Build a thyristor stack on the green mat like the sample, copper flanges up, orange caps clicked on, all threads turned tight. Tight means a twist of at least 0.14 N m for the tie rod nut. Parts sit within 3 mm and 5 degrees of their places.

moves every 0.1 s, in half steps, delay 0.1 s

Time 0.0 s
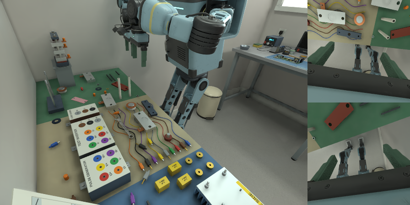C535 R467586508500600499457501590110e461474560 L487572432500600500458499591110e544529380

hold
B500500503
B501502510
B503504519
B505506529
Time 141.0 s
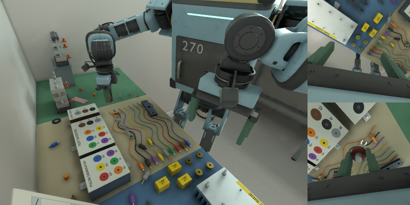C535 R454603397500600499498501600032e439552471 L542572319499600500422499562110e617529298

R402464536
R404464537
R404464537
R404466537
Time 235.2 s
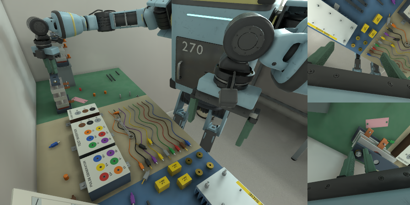C535 R377593435499600499599500485021e438538483 L542572318500600500422499563110e616529297

R500500500500408500500
R500500500500406500500e500492500
R500500500500408500500
R500498500500408500500
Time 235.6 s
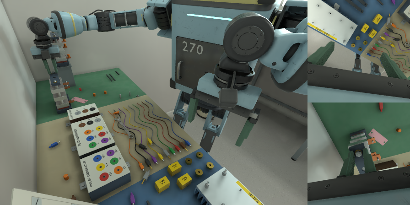C535 R377593435500600499585501553021e438538483 L542572318500600500422499563110e616529297

R502502500500408500500
R500500500500408500500
R500500500500414500500
R500500500500446500500
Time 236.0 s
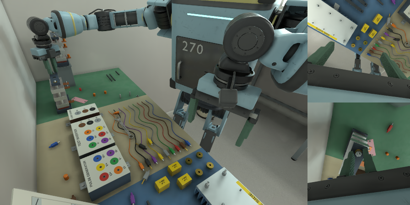C535 R377593436500600499532501595021e438537483 L542572318500600500422499563110e616529297

R500500500500482500500
hold
R500500500500500500479
hold
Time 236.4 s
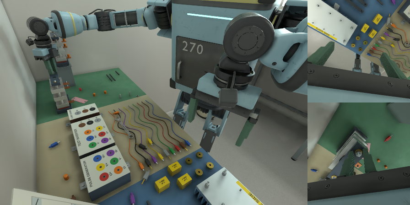C535 R377593436500600499508501600021e438537483 L542572318500600500422499563110e616529297

hold
hold
R500500500500508500500
R500500500500546500500
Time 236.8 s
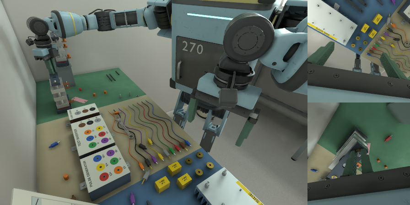C535 R377593436500600499508501600012e438537483 L542572318500600500422499563110e616529297

R500500500500584500500
R500500500500602500500e500496502
R500500500500606500500
R500500500500606500500
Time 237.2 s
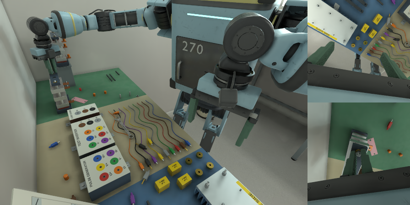C535 R377593435500600499557501582012e438537483 L542572318500600500422499563110e616529297

R500500500500600500500
R500500500500562500500
R500500500500522500500
R500500500500506500500
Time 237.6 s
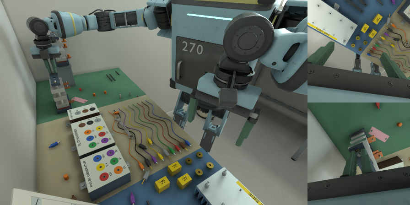C535 R377593435499600499595501531012e438538483 L542572318500600500422499563110e616529297

hold
hold
R500500500500502500510
R500500500500500500509
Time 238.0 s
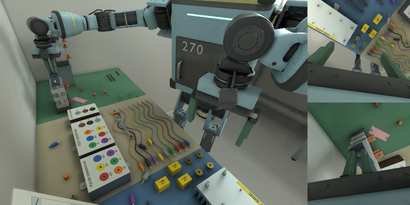C535 R377593435499600499596501529012e438538483 L542572318500600500422499563110e616529297

hold
hold
hold
hold
R502486502
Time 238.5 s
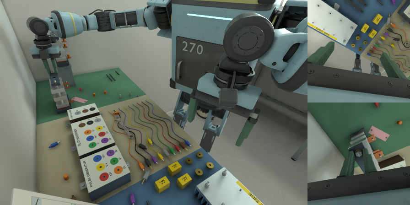C535 R377593435499600499596501529021e438538483 L542572318500600500422499563110e616529297

R507472504500498500504
R525466509500494500500
R545468518500492500500
R564472528500488500500
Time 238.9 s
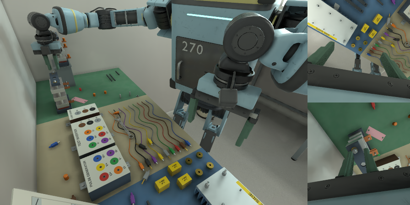C535 R380587437499600499595501531025e439536486 L541572318500600500422499563110e616529297

R577478531500486500500
R579484531500486498500
R573488530500488498500
R555492522500490498500
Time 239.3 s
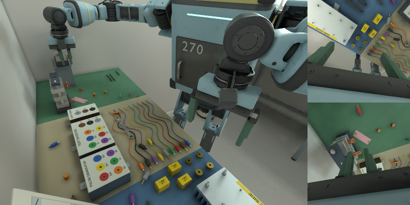C535 R397583444499600499591501541025e445527502 L542572318499600500422499563110e616529297

R536494514
R517498506
R505500503500498500500
hold
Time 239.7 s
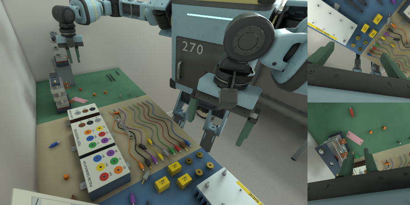C535 R403582446499600499590501544025e450521508 L542572318500600500422499563110e616529297

hold
hold
B498503500
B494508500
B489515500
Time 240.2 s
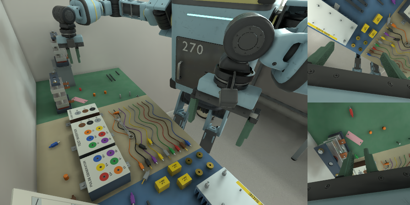C535 R404582446499600499590501544025e450521508 L542572318500600500422500563110e616529297

B484521499
R504496499 B481526499
B478529500
B476532500
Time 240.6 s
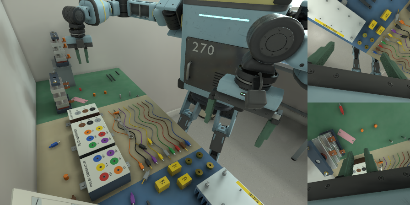C535 R416582446499600499590501544025e461521508 L554572318500600500422500563110e627529297

B475534499
B475535499
B474534499
B475533499
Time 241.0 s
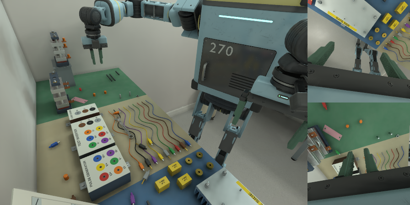C535 R435582445499600499590501544025e479521508 L573572317499600500422499563110e645529296

B477531500
B480528500
B483524499
B486519499
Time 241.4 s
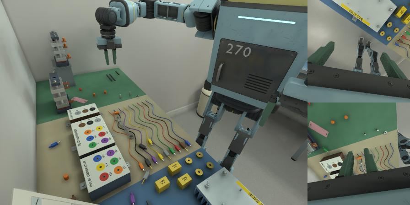C535 R452581445499600499590501544025e496521507 L589572317499600500422499563110e662529295

B490513500
B494507500
hold
hold
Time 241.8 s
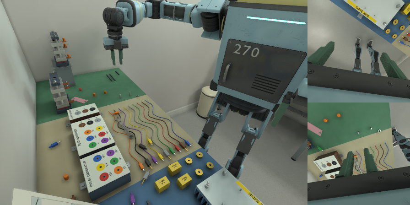C535 R458581445499600499590501544025e505521507 L596572317499600500422499563110e669529295

hold
hold
hold
hold
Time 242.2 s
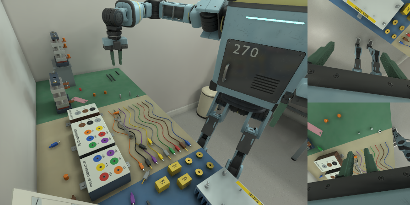C535 R458582445499600499590501544025e504521507 L595572317500600500422499563110e669529295

hold
hold
R509518504500498500500
R523538507500496500500
R534558511500494500500
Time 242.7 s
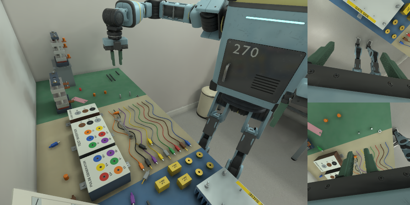C535 R458583445499600499590501544025e505521507 L595572317500600500422499563110e669529295

R541572517500492500500
R545582518500490500500
R547584518500490500500
R548582516500490500500
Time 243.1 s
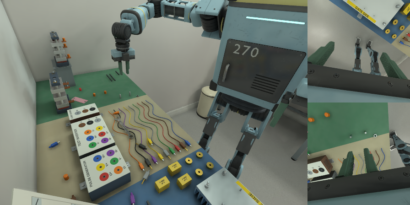C535 R467598448499600500587501550025e507518510 L595572317499600500422499563110e669529295

R548582516500490500500
R546580516498490500500
R542572515498492498500
R532556513500494498500
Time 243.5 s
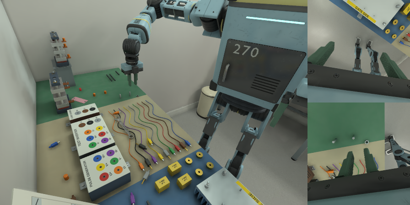C535 R477616452499600499583501556025e507519510 L595572317500600500422499563110e669529295

R521536507500494500500
R512518503
hold
hold
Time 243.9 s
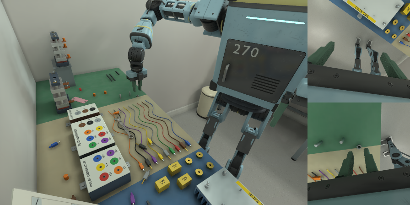C535 R482625453500600499580501560025e506522509 L595572317500600500422499563110e669529295

hold
R500514502
R500530502
R500540500
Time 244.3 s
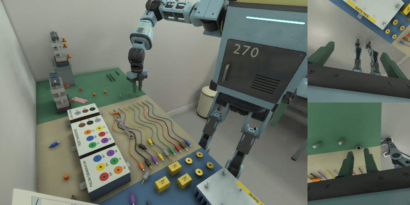C535 R483627454500600499580501559025e506522509 L595572317499600500422499563110e669529295

R498540500
R500530500
R500518500
R500508500
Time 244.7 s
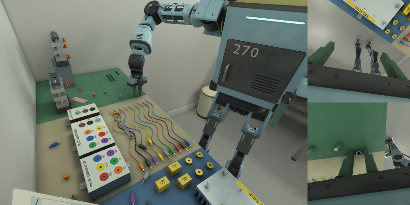C535 R483635454500600499580501559025e504527507 L595572317500600500422499563110e669529295

hold
R500500500
R500500500500500500475
hold
hold
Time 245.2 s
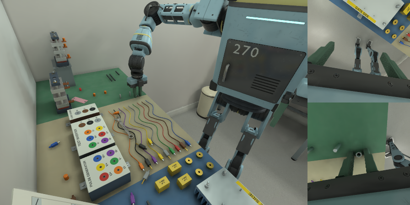C535 R482636454500600499580501559018e504528506 L595572317500600500422499563110e669529295

hold
hold
hold
R497480497500496500500
R491458494500492500500
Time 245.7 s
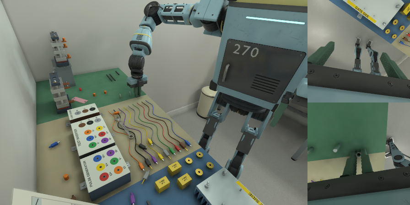C535 R483635454500600499580501560012e504528506 L595572317500600500422499563110e669529295

R478436489500484500500
R469422483502476500500
R459416479500472500500
R456416476500470500500
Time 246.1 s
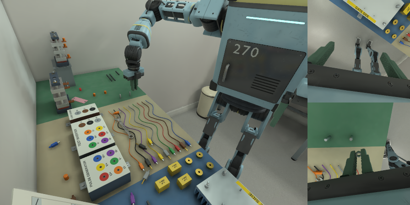C535 R477620451499600499571501570012e505522508 L595572317500600500422499563110e669529295

R456418476500470500500
R456418476500472500500
R454418476500472500500
R454418476500472500500
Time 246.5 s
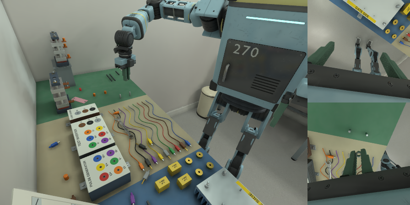C535 R467602446499600499554501584012e506520509 L595572317500600500422499563110e669529295

R458422477500474500500
R459428479502476500500
R469444483502480500500
R480464490500488500500
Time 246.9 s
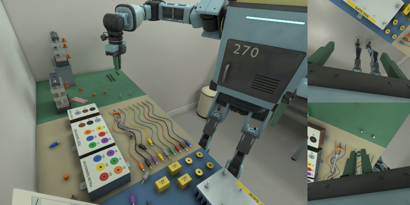C535 R458585441499600499536501593012e503523505 L595572317500600500422499563110e669529295

R491482496500494500500
hold
hold
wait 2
R498502500
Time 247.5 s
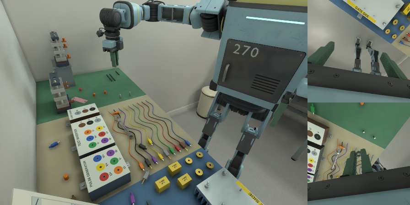C535 R457582440499600499532501595012e502525503 L595572317500600500422499563110e669529295

hold
hold
hold
B503498500
B511492500
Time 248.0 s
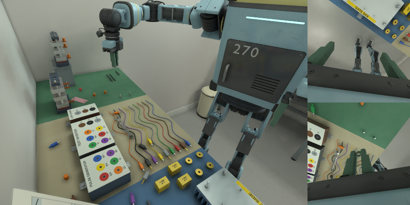C535 R456582440499600499532501595012e502525503 L595572317499600500422499563110e669529295

B522485500
B533478500
B541472500
B546469500
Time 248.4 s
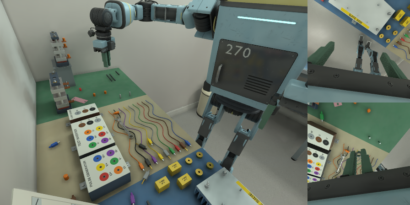C535 R444582436499600499532501595012e492525500 L583572313499600500422499563110e659529292

B547468501
R500500500 B544470501
B538475500
B530480500
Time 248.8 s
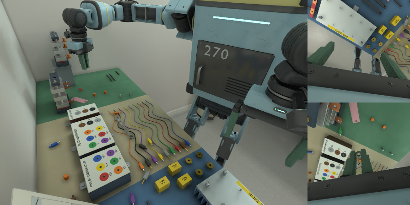C535 R420582429500600500532501595012e468525493 L559572306500600500422500563110e636529285

B519487500
hold
hold
hold
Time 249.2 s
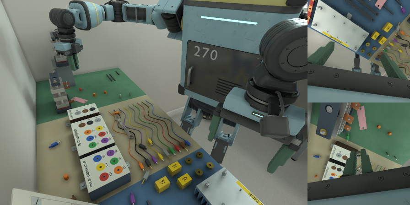C535 R412582426500600500532500595012e458525489 L551572303500600500422500563110e626529281

hold
hold
hold
hold
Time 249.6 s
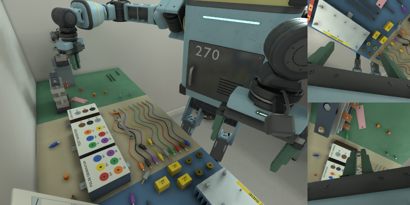C535 R413582427499600500532501595012e458525490 L552572303500600500422499563110e626529282

hold
hold
hold
R489504494500494500500
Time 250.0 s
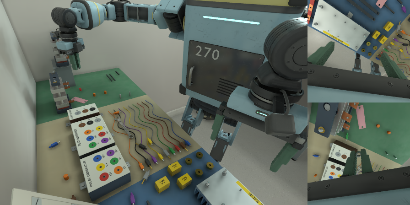C535 R413582427499600499532501595012e458525490 L552572303499600500422499563110e626529282

R478506487500484500500
R466508478500476500500
R456510474500470500500
R453512472500466500500
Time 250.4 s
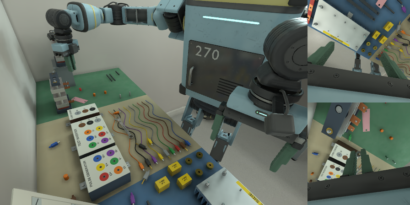C535 R407583423500600499519501598012e456529486 L552572303499600500422499563110e626529282

R453512472500466500500
R453512472500466502500
R453512472500468502500
R452512473502468500500
